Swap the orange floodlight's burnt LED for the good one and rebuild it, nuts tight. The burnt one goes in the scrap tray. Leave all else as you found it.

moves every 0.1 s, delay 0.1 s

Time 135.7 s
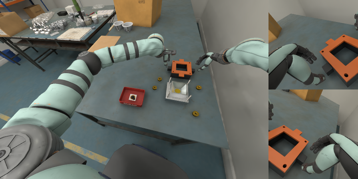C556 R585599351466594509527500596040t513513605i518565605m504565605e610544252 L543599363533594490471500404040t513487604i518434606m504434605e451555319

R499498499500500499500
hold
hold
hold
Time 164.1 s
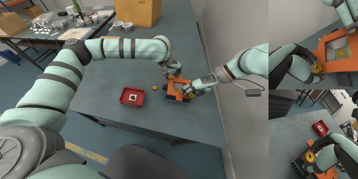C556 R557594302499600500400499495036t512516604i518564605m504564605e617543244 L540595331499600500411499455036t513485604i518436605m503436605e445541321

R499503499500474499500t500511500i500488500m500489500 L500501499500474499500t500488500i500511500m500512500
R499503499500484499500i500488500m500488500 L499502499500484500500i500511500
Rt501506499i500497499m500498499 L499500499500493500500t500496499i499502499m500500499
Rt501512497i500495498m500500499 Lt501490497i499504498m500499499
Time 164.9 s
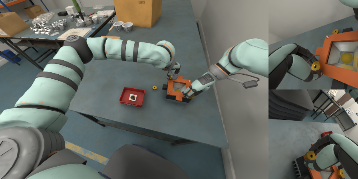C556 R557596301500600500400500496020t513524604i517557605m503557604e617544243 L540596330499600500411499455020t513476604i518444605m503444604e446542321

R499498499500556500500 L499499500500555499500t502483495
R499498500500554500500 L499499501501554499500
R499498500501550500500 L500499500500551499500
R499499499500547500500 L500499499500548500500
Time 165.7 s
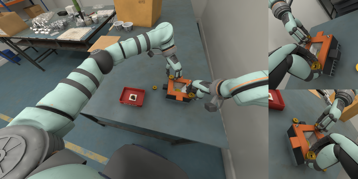C556 R556595301500600500487500599020t513524604i517556605m503557605e619531238 L540595331501600499447501585019t515476604i519444605m503444604e466553317

R500497500500493500500t500499500i500501500m500501500 L499498498501494501500i500499500m500499500
R499496499499469499500t500499500i500502500m500502500 L499495498501470501500t499501500i500498500m500498500
R500495498499456500500t500499500i500502500m500503500 L498494498501456501500t500501500i500498500m500497500
R500495499500453501500t500498500i500502500m500503500 L498496499500453500500t500501500i500497500m500497500
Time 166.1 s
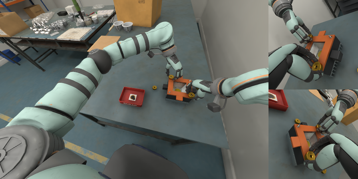C556 R556595301501600499460502592024t513522604i518559605m503559605e620531235 L540594330499600500426499568024t514479604i519442605m503443605e461553318

R499496500501453501500t500493500i500506500m500506500e502518502 L499498499500453499500t500506500i500495500m500494500
R500498501501452501500i500506500m500505500e499528511 L500498499500451499500t499506500
R500499500501447501500i500503500m500503500 L500498499500448500500i499496500e486479501
R499499499500448501500t500497500 L500499499500450499500t499503500i499498500
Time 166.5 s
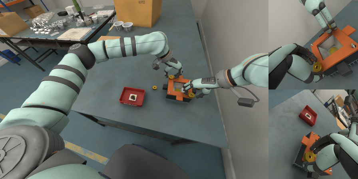C556 R557594301501600499409501541035t513517604i518564605m503564605e621537235 L540594331499600500400499499033t514483604i519437605m503437605e446548321

R499498499500455501500 L500498499500456499500
R499499499500464500500t500507500i500495500m500495500 L500499499500464499500t499493500i500506500m501505500
R499502499500473499500t500512500i500490500m500489500 L500501500500473499500t499488500i500512500m501511500
R499502499500484499500i500488500m500488500 L500502500500483500500m500511500
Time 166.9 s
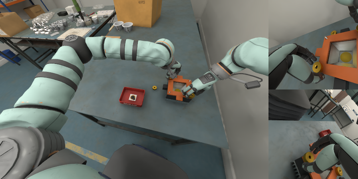C556 R557595301500600500403500474028t513520604i518560605m503560605e614544248 L540595331500600500421500438026t513480604i518441605m503441605e447540320

R499501499500493500500t500502500i500499500m501500500 L500500499500492500500t500495499i500503499m500501500
Rt501507498i500498499m501502499 Lt502489497i499505498m500499499
Rt501515495i499494497m501501498 Lt503481493i499509496m500502498
R499499499500514499500t502518494i499491497m500497498 L499499499500513500500i499510497
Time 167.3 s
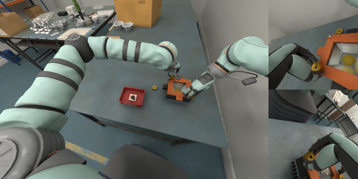C556 R557595301499600500405499468022t513523604i518556605m504557604e613545249 L540595331500600500426500433021t512477604i518443605m503443604e449540320

R499499499500536499500t501519494i499488497m500494499e515493478 L499499499500536500500t504481494i500513497m500506499
R499498499500551499500t501512497i500490498m500496500 L499499499500551500500i500514496
R499498499501555500500 L499499499500555500500t503483495
R499499500501554500500t501515495i500488496m500495498 L499499499500554500500m501506498
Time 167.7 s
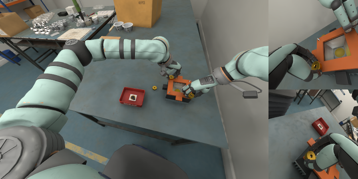C555 R557596302501600500407501535020t513524604i518556605m504557605e621540237 L540596331499600500400499494019t513475604i518443605m503444605e445546321

R500499500500551501500t502518494i499487496 L499499499500551499500
R500499499500547500500 L499499499500548499500
R499499499500547499500 L499499498500548500500
R499498500501548500500 L499499498500549500500
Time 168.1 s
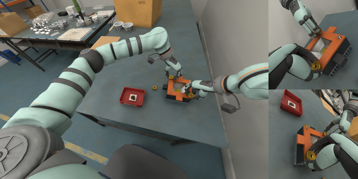C556 R556596301501600499456502590019t512524604i518556605m503556604e621532235 L540596331500600500423500564019t513475604i519444605m503444605e457553319

R500498500502539500500t501510497i499493498m500497499 L499498498500539500500t501490497i499507498m500503499
R500498500501520500500t500501500i500499500m500499500 L499498498501519500500t500499500i500501500m500501500
Rt500499500i500501500m500501500 Lt500501500i500499500m500499500
Rt500499500i500502500m500502500 Lt500501500i500498500m500498500
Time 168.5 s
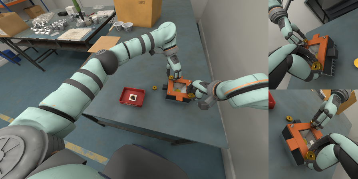C556 R556595302500600500490500600022t512522604i518557605m503557604e619532238 L540595331500600500451501587022t514478604i518443605m503444605e468553317

Rt500499500i500502500m500503500 L499499499t500501500i500497500m500497500
Rt500498500i500503500m500503500 Lt500502500i500497500m500497500
Rt500493500i500506500m500506500 Lt500507500i500494500m500494500
Ri500505500m500504501 Lt499508500i500496500
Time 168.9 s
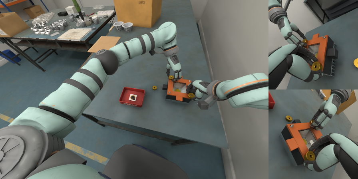C555 R556595302500600500490500600028t512520604i518561605m503561604e619532238 L540596331500600500451500587028t513480604i519439605m503440605e468553317

Rm500503501 Lt499505500i499497500
Ri499501500
R499498499500495500500m500501500 L499498499500495500500
R499497499499477500500 L499496499500478500500
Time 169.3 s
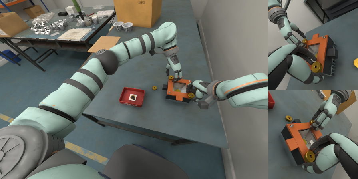C555 R556595302500600500489500599036t512515604i518564605m503564605e619532238 L540596331500600500450500586036t513485604i518436605m503437605e468553317

R499495498499459500500 L499494498500460500500m501499500
R500495499500453500500 L498495498500454500500
R500496500501453500500e503513499 L498497498500454499500
R500498501501451501500e500524508 L500498499500452499500
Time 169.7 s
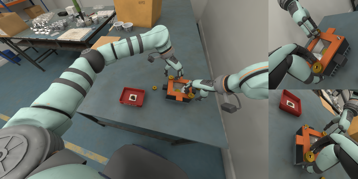C555 R557594301501600499435502576037t512515604i517564605m503564605e621532234 L540594331499600500410499544037t513485604i518436605m504436605e454552320

R500499500500448501500 L501498500500449499500
R499498499500451501500 L500498499500453499500e491480500
R498498498500458501500m500499500 L499498498500460499500t500499500
R499500499500467501500t500506500i500494500m500494500 L499499499500468499500t500494500i500506500m500506500
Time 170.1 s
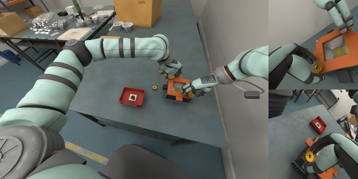C556 R557594302500600500401500512037t512515604i517564605m503564605e619541239 L540594330499600500403499474037t513485604i518436605m504436605e444544321

R499502499500476500500t500512500i500488500m500488500 L500502500500477499500t500488500i500511500m500511500
R499502499501485500500m500489500 L500502500500485500500i500511500m500511500
Rt501505499i500497499m500498499 Lt500497500i500502500m499500500
R500499499500499499500t501511497i500494498m500499499 Lt501491497i500504498m500499499
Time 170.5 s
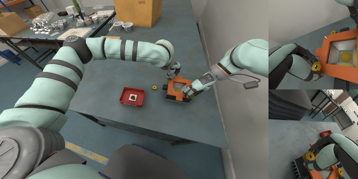C556 R557595302499600500402499480022t513522605i518556606m503555606e615545246 L540595331500600500416500446022t512478605i518443606m504444605e447541321

Rt502518494i500489496m501497498 Lt502484494i500509496m500502498
R499499499500515500500t501515495i500490497 L499499499499514500500t502481493i499512496m500504498
R499499499500538500500t501516495i499489497m500494498 L499499499499536500500t502481494i499513497m500505499
R499499499500551499500e515484474 L499498499500550500500
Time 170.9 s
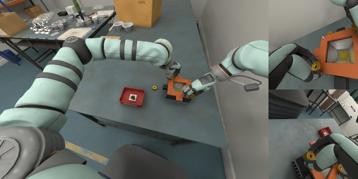C556 R557595302500600500400500507020t513523604i518556605m504556605e619544241 L540596330499600499405499469020t513476604i518444605m503444604e445543321

R499499499500554499500t502517495i499489497m500494498 L499498500500553499500i500513496
R499499500500553500500t502518494i499487496 L499499500500551499500
R499499499500549501500 L500499499500549499500
R499499499500548500500t502519494 L500499499500548500500
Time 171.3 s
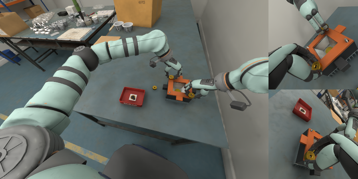C556 R557595301500600499436501576019t512524604i518555605m503555605e622533234 L540595331500600500411500545019t513476604i518444605m503444605e452552320

R499499499500549500500 L499499499500548500500
R500498500502545500500t502513497i499491498m500496499 L499498499501543500500t501488497i499509498m500503499
R500498500502526500500t501504499i500497499m500498499 L499498498501525500500t500496499i500503499m500501499
R500498500500503499500t500499500i500501500m500501500 L499498498501503500500t500501500i500499500m500499500e508507497
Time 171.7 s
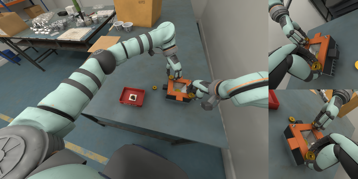C556 R556595301499600500487500599020t512523604i518556605m503555605e620532237 L540595331500600499448501586020t513476604i518444605m503444605e465553317

R499497499499478499500t500499500i500501500m500502500 L499496498501478501500t500501500i500498500m500498500e482512504
R499495498499459500500t500499500i500502500m500502500 L499494499500460501500t500501500i500498500m500497500
R500495499500453500500t499498500i500502500m500503500 L499495499500454500500t500501500i500497500m500497500
R500496500501453500500t500494500i500506500m500506500e503514499 L499497499500453500500t500506500i500494500m500494500
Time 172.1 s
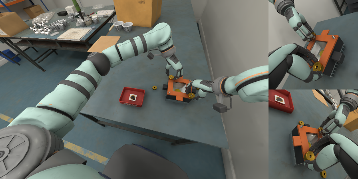C556 R556594301501600499442501582025t512521604i518559605m503558605e621531233 L540594330499600500415499552025t512479604i519441605m503441604e454556319

R500498500501451501500t500494500i500506500e500525508 L499498499500452499500
R500499500500448501500i500504500 L500499499500450499500m500496501
R499498499500451501500t500497500 L500499499500453499500i499499500
R499498498500457501500t500501500i500499500m501500500 L500498499500460499500t501498500
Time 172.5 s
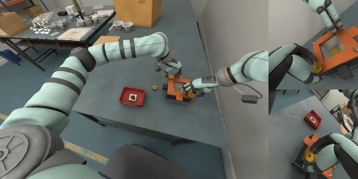C556 R557594301500600500402500520036t512516604i518564605m503564605e620541239 L540594330500600500402500481036t512484604i518436605m503436605e444549320

R499500499500467500500t500507500i500493500m501494500 L500499499500469499500t501492500i499506500m500506500
R499502499500476500500t501511500i500488500m500488500 L500501500500476500500t501489500i500512500m500512500
R499502499500485500500t501504500i499497500m500499500 L499502500500485500500t500495500i500507500m500507500
Rt501510498i499494498m500497499 L499500499500494500500t500495499i500502499m500501499
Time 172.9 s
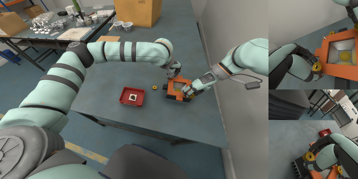C556 R557595301499600500401499483022t513522604i518557606m503557605e616544245 L540595330500600500415500448023t513478605i518443606m503443606e445546321

Rt501516495i499491497m500497498 Lt501488497i499505498m501500499
Rt501519494i500489496m500494498 Lt502481494i499510497m501503498
R499499499500515499500t501519494i500488496m500494498 L499499499500514500500
R498499499500537499500e514491478 L499499499500536500500t503480493i500512496m500506498
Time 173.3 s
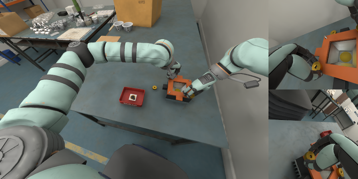C556 R557595301500600500401500484020t513524604i518556605m503556604e615545246 L540595330500600500414500448020t512476604i517443605m504444605e446546321

R499499499501550500500 L499499499500550500500t502481494
R499499500501554500500i499489497 L499499500500553500500i500513496
R499499500500553500500t503519494 L500499500500551500500t502482494
R499499500500549500500 L500499499500548499500
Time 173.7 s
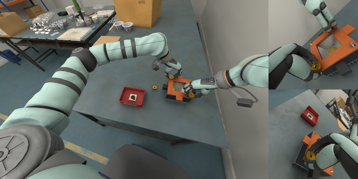C556 R557595302501600499423501564019t512524604i519555605m503556604e622535234 L540595331499600500404499528019t513476604i518444605m503444604e448553320

R499499499500548500500 L499499499500548499500
R499499499500550500500 L499499499500549500500
R500499501501545501500t502512497i499492498m500497499 L500499498501544500500t501488497i499508498m500504499
R500498501502526500500t501502500i500498500m500499500 L499498498501525500500t500497500i500502500m500501500
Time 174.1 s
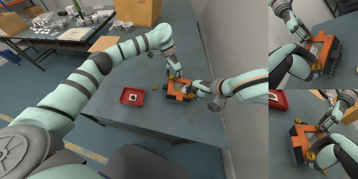C556 R556595301500600499476501597019t512524604i519556605m503556604e620532235 L540595331500600499439501579019t513476604i518444605m503444605e461555318

R500498500501502499500t500499500i500501500m500501500 L499498498501501501500t500501500i500499500m500499500
R500497499499476500500t500499500i500501500m500502500 L499496498501476501500i500498500m500498500
R500496499499458500500t500499500i500502500m500502500 L499494499500459501500t500501499i500497500m500497500
R500495499500452500500t500498500i500502500m500503500 L499495499500454500500t500501499i500497500m500497500
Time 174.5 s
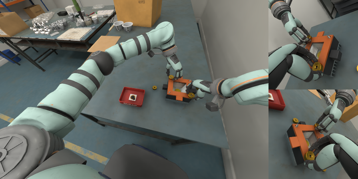C556 R556595301500600499457502590024t512522604i519558605m503558605e621532234 L540594330499600500424499565024t513479604i518442605m503443605e458555319

R500496500501452500500t500493500i500506500m500506500e502513500 L499497498500453499500t500506500i500494500m500494500
R500498500501451501500i499506500e499524509 L499499499500452499500i500496500
R499499500500448501500i499504500 L500499500500450500500
R499498500500451501500 L500498499500454499500i500499500m500498500
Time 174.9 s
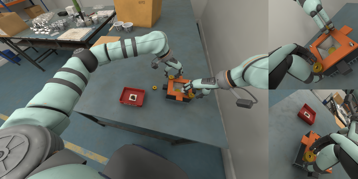C556 R557594302501600500406501535036t512516604i518564605m503564605e621539237 L540594331499600500400499496034t513484604i518437605m503437605e445549321

R499498499500459501500t501502500i499499500m501500501 L500498499500460499500t500498500i499500500m500500501
R499500499500468501500t501509500i500493500m501494501 L500499499500469499500t500492500i499506500m500506500
R499502499500477500500t501511500i500488500m500489500 L499501499500477499500t500489500i500511500m500512500
R499502499500486499500t500505500i500493500m500493500 L499502499500486500500t500495500i500507500m500506500
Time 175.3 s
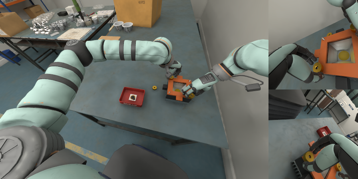C556 R557595301499600500401499485025t513522605i518559606m504559606e616545245 L540595330500600500414500450025t513479605i518442605m503442605e445544321

Rt500505499i500497499m500499499 L500500499500494500500t500494499i500502500m500501500
Rt501512496i499494497m500499498 Lt501487496i499505498m501501499
R500499499500501500500t501520493i499490496m500497498 L499500499500501500500t502480493i499510497m501504498
R499499499500517500500 L499499500500517501500
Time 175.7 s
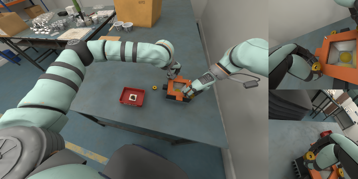C556 R557595302500600500402500480021t513523604i518556605m503557604e615545247 L540595330500600500416500445021t512477604i518443605m503443605e446544321

R498499499500540499500i500489497m500495499e515491477 L499499500500538501500t503481494i500512497m500507498
R499499499501552499500i500488497 L499499499500550500500
R499499500501554500500 L499499500499553499500
R499499500500552500500 L499499500499551499500i499512496
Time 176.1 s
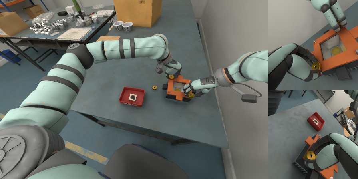C556 R557595301501600500413501549019t512525604i519556605m503556605e622538236 L540595331499600500401499511019t513475604i518444605m503444605e446550321

R499499500500549500500 L500499499500548499500
R499499499501548500500 L500499499500548500500
R500499500501550500500 L499499498500549500500
R500498501501543501500t502510497i499493498m501497499 L499499498501542500500t501488497i500507498m500504499
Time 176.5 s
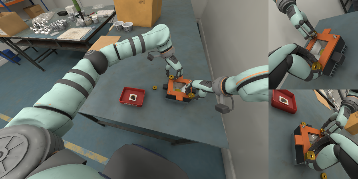C556 R556595301501600499470501596019t512525604i519556605m503557605e621532235 L540595331500600499434501576019t513476604i517444605m503444605e462554318

R500498501501523500500t501502500i500499500m500499500 L500499498501522500500t500498500i500501500m500501500
Rt500499500i500501500m500501500 Lt500501500i500499500m500499500
R500499500500501500500t500499500i500502500m500502500 Li500498500m500497500
Rt500499500i500503500m500503500 L499499499501500501500t499501499i500497500m500497500
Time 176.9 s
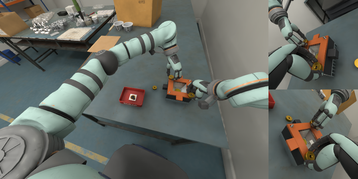C556 R556595301500600500490500600023t512522604i519557605m503557605e619532238 L540595330501600500450501587022t514479605i518443605m503444605e468553317

Rt500499500i500503500m500503500 L499499499t500501499i500497500m500497500
Rt500493500i500506500m500506500 Lt499507499i500493500m500494500
Rt500492500i499504500 Lt499507500i500495500
Rt500494500i499503500
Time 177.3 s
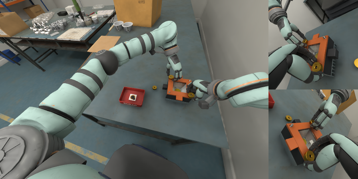C556 R556595302500600500490500600031t512519604i519562605m503562605e619532238 L540595330500600500451500587031t513482604i518438605m503439605e468553316

R498498499500499500500 L498498499500498500500t500502500m501498500
R498497498500482500500 L498496499500481500500
R499495498499461500500 L499495499500460500500
R500494499500452500500 L499495499500450500500
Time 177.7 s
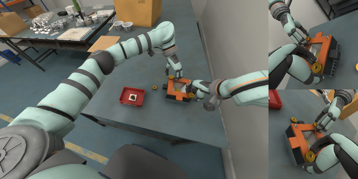C556 R556595301500600499471501596037t512514604i518563605m503564605e620533236 L540594330499600500434499575037t513486604i518436605m504436605e463554318

R499495500501452500500 L499497499500449499500
R500497500501452500500e500520506 L499498499500448499500
R500498500500449501500 L499498499500446499500
R499498499500449501500 L500498499500448499500e492480501
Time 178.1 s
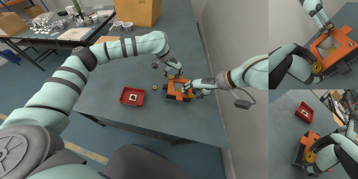C556 R557594301501600499409501541037t512514604i518564605m503564605e621539236 L540594331499600501400499494037t513486604i518436605m504436605e445547321

R499498499501456501500 L500498499500455499500
R499500499500465501500t501505500i500496500m500496500 L500498500500464499500t500495500i500504500m500505500
R499502499500474500500t501511500i500490500m500490500 L500501499500473499500t500490500i500510500m500511500
R499502499500483500500t500512500i500489500m500489500 L500502499500482499500t500488500i500511500m500512500
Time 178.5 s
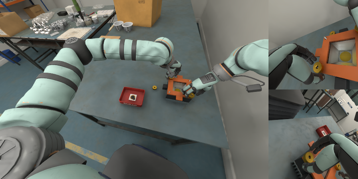C556 R556594301499600500400499491033t512516604i518562605m503562605e617544243 L540594330500600500417500445033t513484604i518438605m504438605e446542320

Rt500502500i500499500m501500500 L500500499500491500500t500498500i500501500m500500499
R499499499500499499500t500507498i500496499m500500499 Lt500494499i500502499m500499499
Rt501515495i499492497m500498498 Lt502486496i499507497m500501498
R499499499500511500500t502519494i499489496m500494498 L499499499500512500500t502482495i499511497m500505499
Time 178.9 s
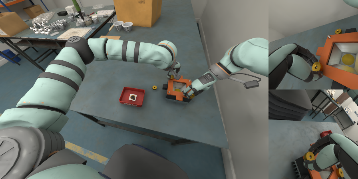C556 R556595301500600500402500480022t513522604i518556605m503558605e615545246 L540595330500600500424500435023t513478604i518443605m504443605e448541320

R499499499500533500500m500495499e512493481 L498499499499535500500t502484495m500504499
R498499499500549499500t502518495i500488497m500495499 L498499499500551500500t502483495i500512497m500506499
R499499500500554499500t502518494 L499499500500556499500i500513496m500507498
R499499500501553500500 L499499500500555499500
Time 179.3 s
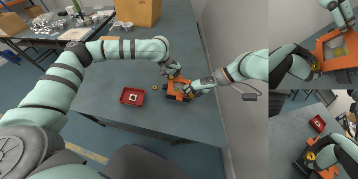C556 R557595302501600499410501544019t513524604i519555605m503556604e621539236 L540595331499600500400499497019t514476604i518443605m503444605e445548321

R499499499501549500500 L499499500500553499500
R499499499500547500500 L499499499500552500500
R499499500500550500500 L499499499500553500500t500483494
R499499501501548500500t502513496i498491497 L499498499500550500500t500487496i499509497m501505498
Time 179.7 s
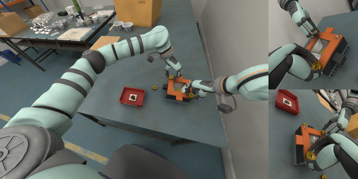C556 R556595301500600499465501593019t512525604i519555605m503557605e621533235 L540595331500600500429500570019t514476604i518444605m503445605e460554319

R500498501502530500500t501504499i499497499m500498499 L499498498501531500500t500496499i500503500m500502500
R500498500501507500500t500499500i500501500m500501500 L499498498501506500500t500501500i500499500m500499500e510504496
R499497499499480499500i501501500m500502500 L499496498501478501500i500498500m500498500
R500495498499458499500t500499500i501502500m500503500 L499495499501456501500t500501500i500497500m500497500
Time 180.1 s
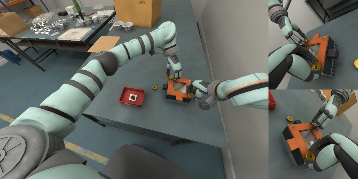C556 R556595301500600500483500599022t512523604i519557605m503557605e619533238 L540595331500600500444500583022t514478604i518443605m503444605e467554317

R500495499500451500500t500498500i500502500m500503500 L498495499500449500500t501501500i500497500m500497500
R500496500501452501500t500494500i500505500m500505500e503512498 L498496498500449499500t501506500i500494500m500494500
R500498500500451501500t500493500i499506500m500505500e499523509 L499498499500448499500t500506500
R500499500500448500500 L500499499500445499500t499506500i500497500m500496500e482484502
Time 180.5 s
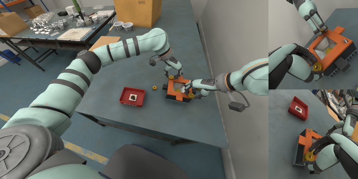C556 R557594301501600499417501555032t512518604i519562605m503563605e622537235 L540594331499600500401499511032t514482604i518437605m503438605e446552321

R499498500501451501500i499502500 L500498499500449499500
R499498499500458501500t500501501i499499500 L500498499500457499500t499499500m501500500
R499499499500467500500t500507501i499493500m501494501 L500500499500466499500t499492500i500505500m501506500
R499502499500476500500t500511500i500488500m501489500 L500502499500474499500t499488500i500511500m500512500
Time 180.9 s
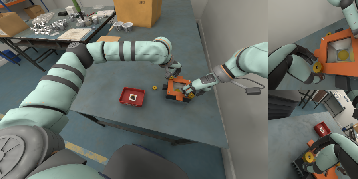C556 R557594302500600500400500494033t512517605i518562605m503564605e617544244 L540595331500600500415500447033t513483604i518437605m504438605e446545321

R499502499500485500500t500505500m501488500 L500502499500484500500i500511500
R499500499t501500500m500494500 L499500500500493500500t500497500i500501500m500501500
Rt500502499i500498499m500500499 Lt501490497i499503499m500500499
Rt500511497i499494498m500499499 L499499499500501500500t502483494i499508497m501502498
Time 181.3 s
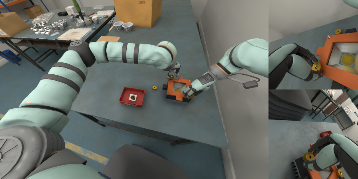C555 R556595302500600500402500480022t513520605i518555606m503555606e615545247 L540595331500600500424500435022t512477605i518442605m503443605e448545321

R500500499500515499500t501519494i499490496m500496498 L499499499500516500500t502482493i499511496m500505497
R500500499500538499500t502522493i499487496m500494498 L499499499500539501500t502481493i500513496m500507497
R499499499500551500500t502514496i499490497m500496498 L499499500500553500500t502482494
R499499500500554500500t502514496e512478476 L499499500500557499500m501507498
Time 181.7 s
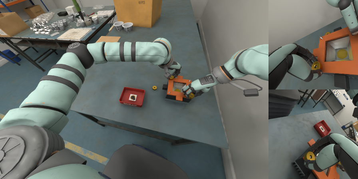C555 R556595302501600499404501528019t512523604i518555605m503555605e620542238 L540596331499600500402499480019t513475604i518443605m503444604e444548321

R500499500500553500500t502516495i499488496m501495498 L499498500500556499500
R500499499501550500500t502518495i499487496 L500498500500554500500
R499499498501550500500t503519494i499486495m500494498 L500498499500553500500
R499499499500551500500 L499498498500554499500
